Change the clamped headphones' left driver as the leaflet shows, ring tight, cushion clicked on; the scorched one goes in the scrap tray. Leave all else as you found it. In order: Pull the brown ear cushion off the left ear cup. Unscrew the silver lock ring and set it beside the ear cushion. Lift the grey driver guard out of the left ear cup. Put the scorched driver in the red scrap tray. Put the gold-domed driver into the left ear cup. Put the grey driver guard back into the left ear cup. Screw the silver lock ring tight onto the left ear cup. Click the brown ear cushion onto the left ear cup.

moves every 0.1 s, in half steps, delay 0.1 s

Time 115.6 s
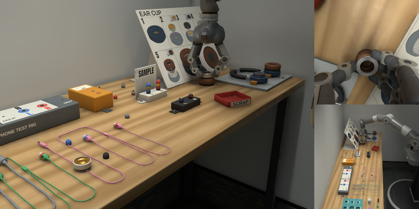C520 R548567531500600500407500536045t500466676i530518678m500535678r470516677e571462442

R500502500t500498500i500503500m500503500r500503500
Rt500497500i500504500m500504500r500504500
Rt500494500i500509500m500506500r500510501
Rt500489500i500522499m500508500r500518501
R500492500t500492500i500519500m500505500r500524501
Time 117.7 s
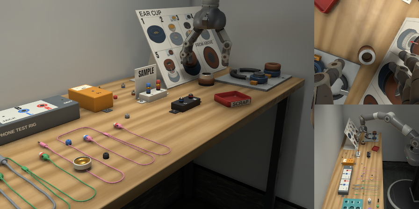C520 R548555531500600500407500536140t500417679i530610668m500580681r470609669e572455439

Rr500517487
Ri500509492
Rt500499499m500500499r500508493
R510500499500496500500t500508500m500491500r500502498
R526500497500490500500t500512500m500488500r500499500
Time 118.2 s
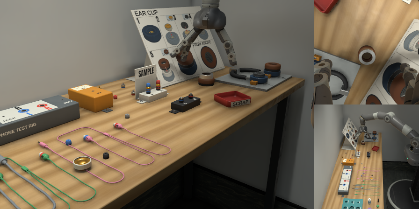C520 R549555530500600500406500535152t500410676i530620661m500587678r470626656e572455439

R538500496500484500500t500511500m500489500
R541500498500480500500t500509499m500489499
R538500496501476502500t500507499m500489499
R539498498501474502500t500506500m500489500
R540498496500472500500t500506500m500488500
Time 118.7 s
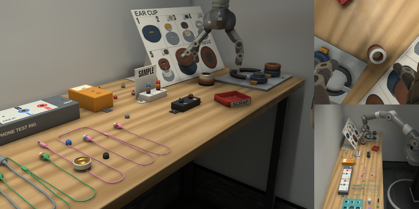C520 R559555530499600500401499515120t500425676i530619662m500568678r470619662e579451439

R540502496500470500500t500507500m500487500
R539500498501468502500t500508500m500488500
R541498498499468502500t500509499m500488500
R540500496498468501500t500509500m500488497
R536500497500466500500t500509500m500488492
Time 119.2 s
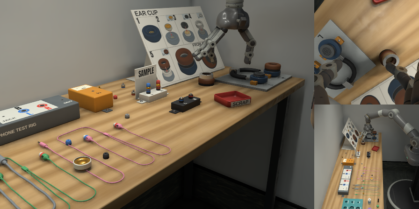C520 R570555529498600500401498487094t500434676i530619662m500551678r470619662e587449439

R539500498500466500500t500510500m500487486
R540500496499468502500t500510500m500493491
R538500496499468502500t500510500m500496493
R538500496500468500500t500509498m500498495
R538500496500470500500t500512490m500498495
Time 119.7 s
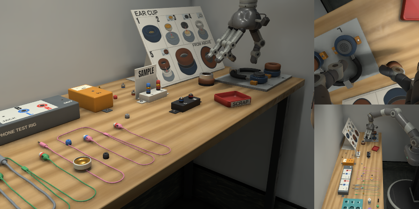C520 R580555528497600499411497455066t500447676i530619662m500536664r470619662e595448438

R539500498500470500500t500512486
R539502498498472501500t500511485m500501500
R536506497498474501500t500507497i500504496m500496498r500504496
R534516497500476500500t500498501i500505495m500500499r500505495
R530526496501478502500t500500498m500500499
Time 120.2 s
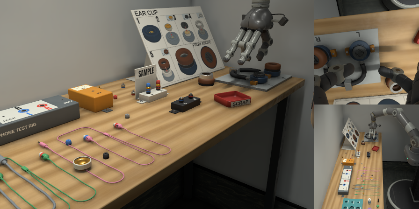C520 R592557527497600497428496431047t500463663i530619662m500533659r470619662e602449438

R522534498500484500500t500501499i500505495m500498500
R513542501500490500500t500504500i500502498m500492498r500502498
R504544499t500500498i500506495m500501501r500506495
R502536499t500499497i500505496r500505496
R502522499500500500500
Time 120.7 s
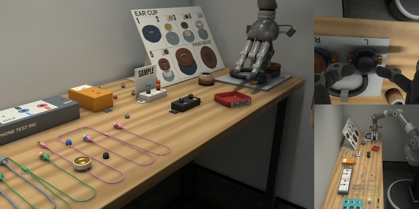C520 R595566527497600497435495424043t500464660i530620662m500531659r470620662e604455441

R500508500i500504497r500504497
Rt500500499
hold
Rm500499500
Rt500504500m500495500
hold
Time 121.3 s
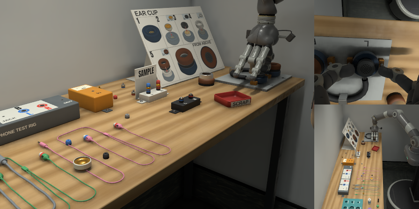C520 R595568527497600497435495424047t500464658i530623658m500534660r470623658e605456441

Rm500495500
Rt500506500m500495500
Rt500506500m500495500
Rm500495500
Rt500499500m500499500
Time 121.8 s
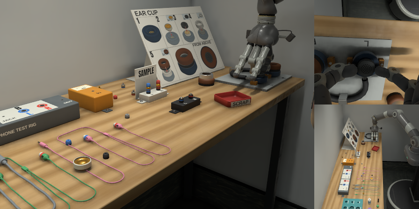C520 R595568527497600497435495424033t500470658i530623658m500527660r470623658e605456441

Rt500500499i500499500m500496498r500499500
Rt500501499i500496503m500495498r500496503
Rt500503499i500494505m500495498r500494505
R500494500i500496503r500496503
R500480500i500498501r500498501
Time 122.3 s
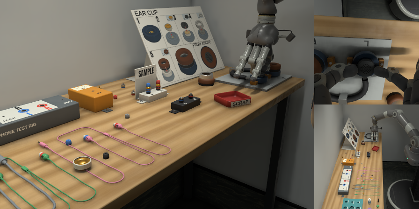C520 R595568527497600497435495424032t500470658i530615665m500525660r470615665e604455441

R496464499500502500500t500504498i500499501m500495498r500499501
R491452496500508500500i500499501m500494498r500499501
R468456488498522501500
R438466477499538502500i500498501r500498501
R415480469497550503500
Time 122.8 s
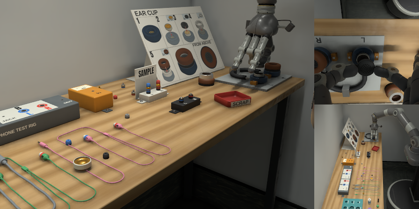C520 R590558525496600497426495433032t500470658i530610669m500525660r470610669e601447437

R406492465497558503500
R406502465497560503500i500496502r500496502
R408506464497558505500i500495503r500495503
R422528469499548504500i500494503r500494503
R444560477501534502500i500495503r500495503
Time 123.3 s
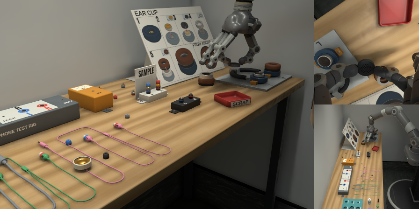C520 R563559515491600499401491486032t500470658i530604672m500525660r470604672e588440433

R468576488499518502500
R489570497i500496502r500496502
R502554499
R502538499502500499500i500499500m500494498r500499500
R500522500t500502499m500497499
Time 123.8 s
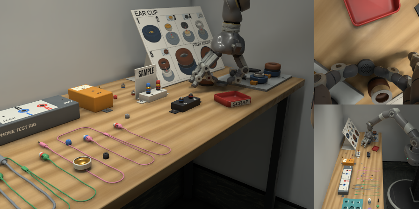C520 R559576513490600499401490494032t500470658i530598675m500525660r470598675e586448438

R499510498t500499500i500502499m500501500r500502499
Rt500498500m500502500
Rt500496500m500503500
Rt500495500i500502499m500505500r500502499
Rt500494500i500513492m500507500r500513492
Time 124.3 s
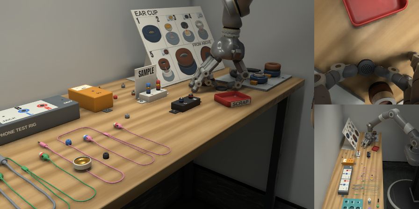C520 R559577513490600499401490494036t500468658i530600674m500528660r470600674e586448438

R500500500i500516490m500506500r500516490
R500486500t500500501i500516489m500502500r500516489
R500458500i500512490r500512490
R505430503500498500500t500502500i500509493r500509493
R514410505500492500500t500501500i500506495m500499500r500506495
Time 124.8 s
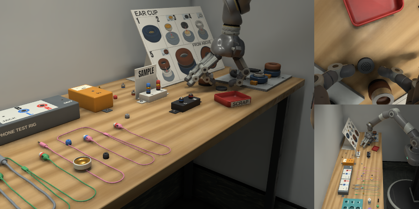C520 R559571513490600499401490494045t500465658i530620661m500533660r470620661e586443435

R537420513499478498500
R569450527501458496500i500501499r500501499
R592478536501444496500
R599494538500436494500
R598506536500436494500
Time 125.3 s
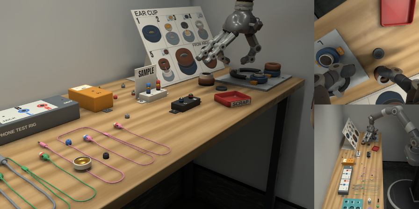C520 R576556520494600498409493459043t500466658i530624657m500532660r470624657e596443435

R594516535503440495500
R576530528503454497500
R541544516501474498500
R512550507501490498500
R502542501
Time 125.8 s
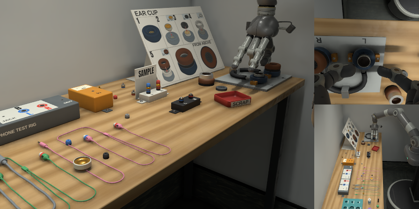C520 R595564527498600497434496425043t500466658i530625657m500532660r470625657e604453440

R502526499502500499500
R499510498
hold
hold
R500500500
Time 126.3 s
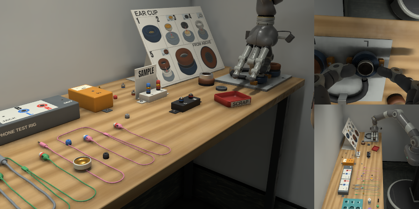C520 R595569527498600498435497424043t500466658i530625657m500532660r470625657e604455441

Rt500506500m500495500
hold
Rt500506500m500495500
Rt500504500m500495500
Rm500495500
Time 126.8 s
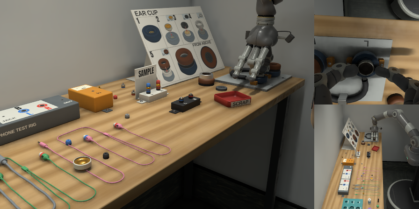C520 R595569527498600498435497424032t500471658i530625657m500526660r470625657e604455441

Rt500497500m500495500
Rm500495500
Rt500500499m500499499
Rt500504498i500496503m500498498r500496503
Ri500493506m500498498r500493506
R500492500t500505499i500492506m500496499r500492506
